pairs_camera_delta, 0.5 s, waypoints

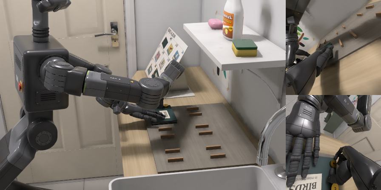R 43 61 1761, 3 91 41, -94 -10 31, 17, tips 17 24 106, 17 70 108, 7 43 74, -10 40 66, -22 39 59. L 0 148 1650, 25 87 43, -94 32 -11, 29, tips 56 -104 74, 27 -144 97, 4 -153 102, -18 -145 97, -40 -123 85. Base. Camera 1560, -3 -92 -40

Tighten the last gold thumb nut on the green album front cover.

R: position x=+1 y=+0 z=+0 rotation rx=+0.1 ry=+12.1 rz=+5.5 grip=-6 thumb thumb_x=+1 thumb_y=+3 thumb_z=+0 index index_x=+1 index_y=-9 index_z=-1 middle middle_x=+0 middle_y=+0 middle_z=+0 ring ring_x=+0 ring_y=+0 ring_z=+0 little little_x=+0 little_y=+0 little_z=+0 | L: position x=-3 y=+9 z=+5 rotation rx=-0.9 ry=-1.5 rz=+3.2 grip=-14 thumb thumb_x=+0 thumb_y=+0 thumb_z=+0 index index_x=+0 index_y=+0 index_z=-1 middle middle_x=+1 middle_y=+23 middle_z=+20 ring ring_x=+0 ring_y=+1 ring_z=+1 little little_x=+0 little_y=+0 little_z=+0 | base forward=+0 left=+0 turn_left=+0.0
